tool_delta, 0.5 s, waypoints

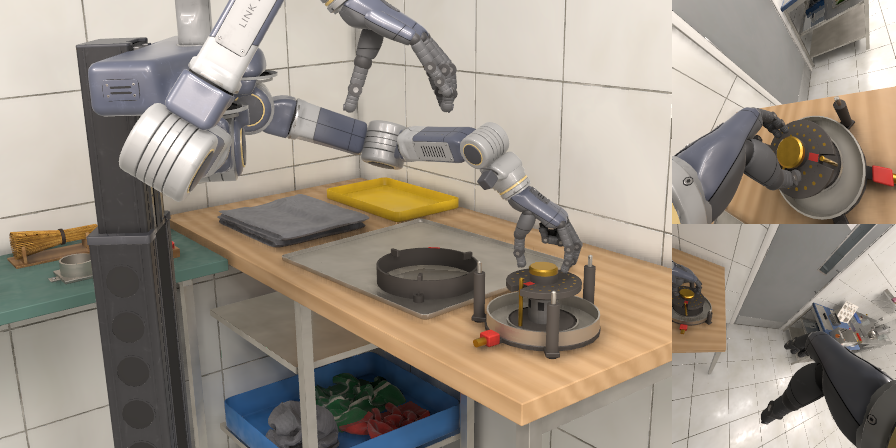R 70 157 1062, 0 100 0, 100 0 -4, 96, tips 15 -12 123, 21 106 124, 4 106 125, -13 107 122, -28 104 102. L 354 517 1460, 0 100 0, -93 0 37, 62, tips 14 -8 124, 24 -85 125, 6 -85 126, -10 -40 66, -22 -39 59. Base. Camera 647, -1 28 96, 100 4 0

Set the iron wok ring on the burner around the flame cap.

R500500500 L501500471500500500500t500500500i500500500m500500500r500500500l500500500 B500500500
